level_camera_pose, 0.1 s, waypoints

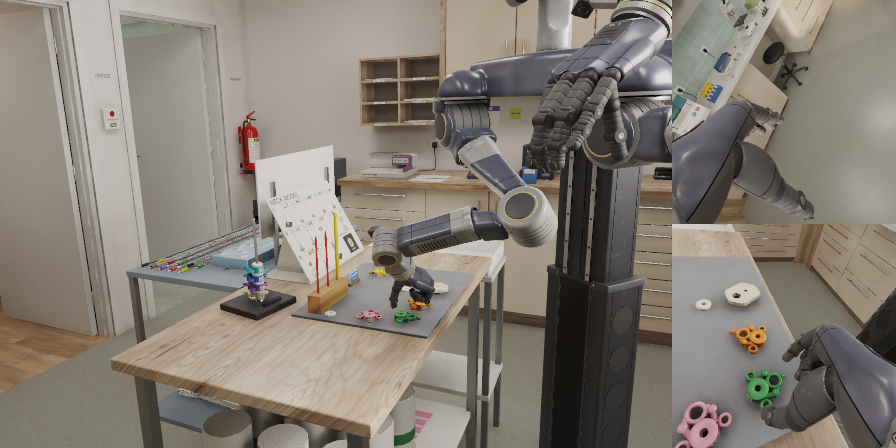R 160 497 1261, -18 91 39, 91 0 41, 40, tips 15 9 124, 15 85 125, 6 44 74, -10 40 67, -21 39 60. L 259 67 576, 0 100 0, 92 0 40, 96, tips 15 12 123, 21 -106 124, 4 -106 125, -13 -107 122, -28 -104 102. Base. Camera 565, -1 23 97, 100 4 0
R540624565482591539591500541040t500500500i500500500m500500500r500500500l500500500 L565517394500600500592500540096t500500500i500500500m500500500r500500500l500500500 B500500500

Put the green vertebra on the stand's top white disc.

R539627568482591539591500541040
